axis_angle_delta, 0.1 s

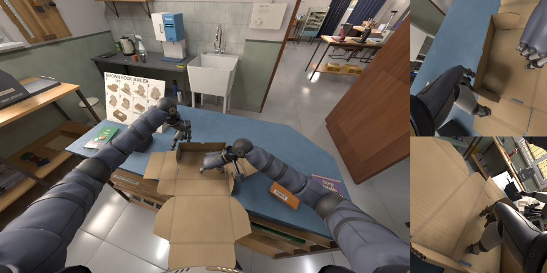R 453 -28 16, 15 1 -99, -1 100 1, 58, tips 13 -5 124, 13 94 126, 6 44 69, -10 41 61, -22 40 55. L 562 119 83, -30 27 -92, -68 61 40, 58, tips 15 2 125, 15 -98 125, 6 -44 74, -9 -41 66, -21 -39 59. Base. Head 0 46. Camera 126 0 589, 70 0 -72, 0 -100 0

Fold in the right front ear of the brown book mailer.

right position: 0.1 -0.3 -1.6; rotation: -0.71 0.70 -0.07 1.1; gripper: 4.3; thumb: 0.2 0.7 0.1; index: 0.2 -0.2 0.0; middle: 0.0 0.0 -0.1; ring: -0.1 0.0 -0.2; little: 0.0 0.0 -0.1
left position: 0.3 0.0 -0.2; rotation: -0.12 0.97 0.20 0.4; gripper: 5.7; thumb: 0.0 0.0 0.0; index: 0.1 0.2 0.1; middle: 0.0 0.0 0.0; ring: 0.0 0.0 0.0; little: 0.0 0.0 0.0
base: 0.0 0.0 0.0
